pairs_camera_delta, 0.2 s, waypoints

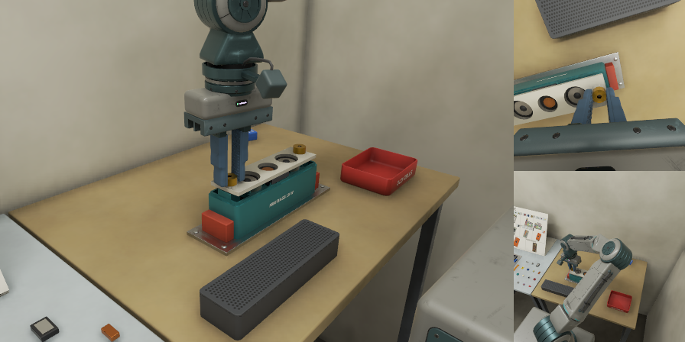R -38 4 587, -3 91 41, -76 25 -60, 19. Camera 1138, 2 -91 -41

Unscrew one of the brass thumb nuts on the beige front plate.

position x=+0 y=+0 z=+0 rotation rx=-0.4 ry=+0.6 rz=-0.1 grip=+12
